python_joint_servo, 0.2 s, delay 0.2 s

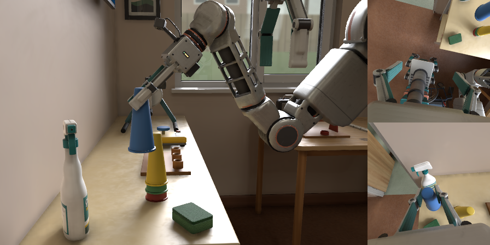R joints 40 3 -5 111 140 133 133, 681 -238 310, 70 11 -70, 16 -99 0, 37. L joints 103 6 -76 95 -122 130 -134, 418 -32 390, 0 0 -100, 0 -100 0, 144. Torso joints 321. Camera 624 531 399, -7 -98 -18, -100 7 0
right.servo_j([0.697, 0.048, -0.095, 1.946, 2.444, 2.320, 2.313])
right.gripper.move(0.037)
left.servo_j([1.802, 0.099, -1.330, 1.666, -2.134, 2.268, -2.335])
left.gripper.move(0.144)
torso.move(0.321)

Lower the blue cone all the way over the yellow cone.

right.servo_j([0.703, 0.250, 0.060, 1.998, 2.565, 2.451, 2.185])
right.gripper.move(0.033)
left.servo_j([1.801, 0.098, -1.330, 1.666, -2.134, 2.268, -2.335])
